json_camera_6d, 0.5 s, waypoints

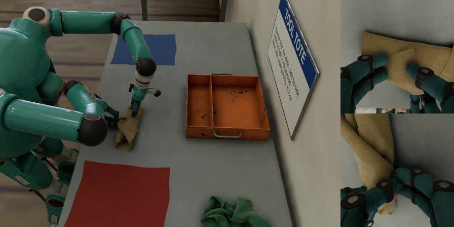R -224 32 1364, 53 50 69, -85 27 46, 0, tips 0 -1 144, 12 6 146, -12 7 146. L -149 -13 1388, -26 67 69, -4 71 -71, 22, tips 0 20 145, 12 -19 147, -12 -19 147. Base. Camera 1022, 0 -70 -71
{"right": {"position": [-0.224, 0.032, 1.364], "rotation": [-0.042, 0.824, -0.564, -0.848, 0.269, 0.457], "gripper": 0.000, "thumb": [0.000, -0.001, 0.144], "index": [0.012, 0.006, 0.146], "middle": [-0.012, 0.007, 0.146]}, "left": {"position": [-0.149, -0.013, 1.388], "rotation": [0.964, 0.214, 0.156, -0.043, 0.706, -0.707], "gripper": 0.022, "thumb": [0.000, 0.020, 0.145], "index": [0.012, -0.019, 0.147], "middle": [-0.012, -0.019, 0.147]}, "base": [0.000, 0.000, 0.000]}

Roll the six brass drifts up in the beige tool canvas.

{"right": {"position": [-0.224, 0.032, 1.364], "rotation": [-0.042, 0.825, -0.564, -0.848, 0.268, 0.456], "gripper": 0.000, "thumb": [0.000, 0.025, 0.125], "index": [0.012, -0.017, 0.133], "middle": [-0.012, -0.015, 0.134]}, "left": {"position": [-0.150, -0.011, 1.389], "rotation": [0.964, 0.215, 0.156, -0.043, 0.706, -0.707], "gripper": 0.022, "thumb": [0.000, 0.021, 0.146], "index": [0.012, -0.019, 0.147], "middle": [-0.012, -0.019, 0.147]}, "base": [0.000, 0.000, 0.000]}
